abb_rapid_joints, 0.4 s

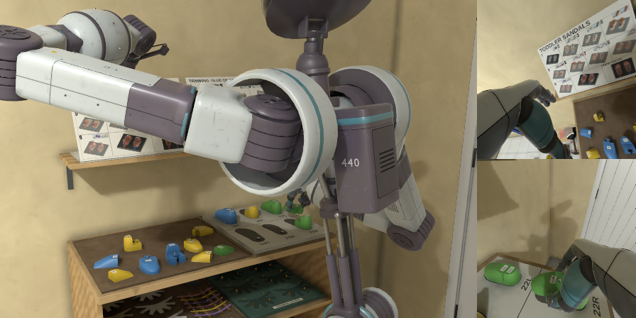R joints -3 36 15 117 -5 -98 114, 473 -636 93, 44 -15 -88, -34 -94 -1, 28, tips 22 24 153, 22 90 155, 9 55 79. L joints 119 41 -89 113 73 -86 73, 648 66 520, 0 0 -100, -100 0 0, 119, tips 22 14 152, 30 -130 154, 6 -130 154. Torso joints 558. Camera -485 877 688, 63 -75 -22, -77 -64 0
T_ROB_R: MoveAbsJ [-2.6,36.1,15.0,116.8,-4.5,-97.6,113.7], vmax, fine, tool0;
T_ROB_R: g_MoveTo 28.4;
T_ROB_R: Set_thumb [21.7,23.6,153.2];
T_ROB_R: Set_index [22.0,89.6,154.7];
T_ROB_R: Set_middle [9.0,55.2,79.5];
T_ROB_L: MoveAbsJ [118.5,40.9,-88.5,113.2,73.5,-85.9,72.8], vmax, fine, tool0;
T_ROB_L: g_MoveTo 119.0;
T_ROB_L: Set_thumb [21.5,13.6,151.9];
T_ROB_L: Set_index [29.9,-129.6,153.6];
T_ROB_L: Set_middle [5.8,-130.2,154.5];
Set_torso [557.5];

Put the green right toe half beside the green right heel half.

T_ROB_R: MoveAbsJ [-2.8,35.2,14.4,115.3,-6.1,-96.4,114.4], vmax, fine, tool0;
T_ROB_R: g_MoveTo 13.4;
T_ROB_R: Set_thumb [23.7,48.8,148.0];
T_ROB_R: Set_index [25.7,65.1,148.4];
T_ROB_R: Set_middle [9.0,55.2,79.4];
T_ROB_L: MoveAbsJ [118.6,40.9,-88.5,113.3,73.5,-86.0,72.8], vmax, fine, tool0;
